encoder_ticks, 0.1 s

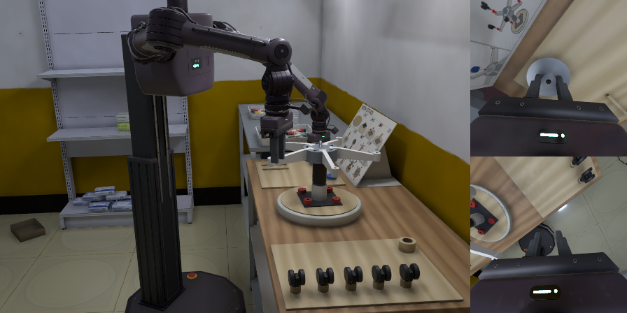R joints 105 46 -115 93 -75 10 140, 519 -257 310, 1 0 -100, -7 -100 0, 29. L joints 63 58 -123 46 -35 23 -111, 404 597 39, 0 0 -100, -44 -90 0, 30. Torso joints 851. Base. Camera 938 -1384 693, -42 86 -30, 90 43 -3
3248,2569,735,3104,1199,2159,3644,29,2769,2705,644,2568,1646,2309,783,30,851,0,0,2048

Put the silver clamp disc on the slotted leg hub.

3248,2570,735,3106,1199,2159,3644,29,2862,2777,638,2676,1580,2262,756,0,851,0,0,2048
